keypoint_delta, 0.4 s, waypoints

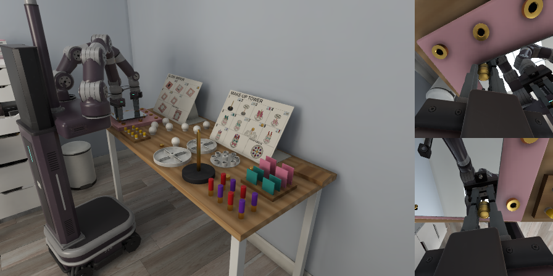R -548 539 1566, 0 100 0, 76 0 -65, 22. L -487 540 1762, 1 100 -1, 2 -1 -100, 23. Base. Camera 600, 0 40 92, 100 -1 0

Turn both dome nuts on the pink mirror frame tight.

R499500499535500492466500507 L499499500483501532518500470 B500500500
